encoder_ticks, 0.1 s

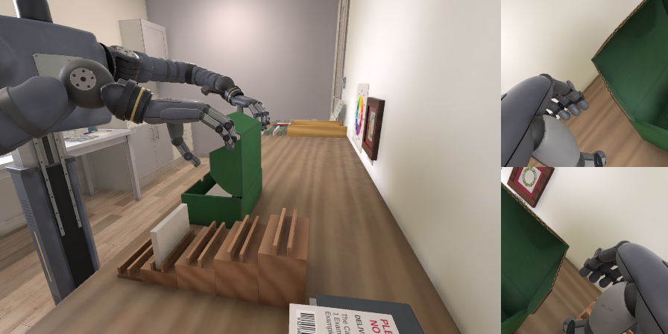R joints 46 35 -45 108 46 -51 19, 594 -47 207, 30 34 -89, 72 53 44, 56, tips 15 11 124, 21 82 126, 4 83 125, -13 83 121, -28 85 109. L joints 54 86 -68 119 63 -22 26, 522 309 185, 32 -21 -92, -86 35 -38, 56, tips 15 -11 124, 21 -82 125, 4 -82 125, -12 -83 122, -28 -85 109. Torso joints 720. Camera 860 -444 327, -40 86 -31, 91 41 -2
2577,2441,1535,3280,2572,1464,2269,56,15,11,124,21,82,126,4,83,125,-13,83,121,-28,85,109,2668,3021,1280,3403,2761,1800,2343,56,15,-11,124,21,-82,125,4,-82,125,-12,-83,122,-28,-85,109,720

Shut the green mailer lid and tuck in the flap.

2604,2408,1514,3224,2612,1485,2217,56,15,11,124,21,82,126,4,83,125,-13,83,121,-27,85,109,2678,2964,1297,3356,2766,1809,2338,56,16,-11,124,20,-82,125,4,-82,125,-12,-83,122,-28,-85,109,720
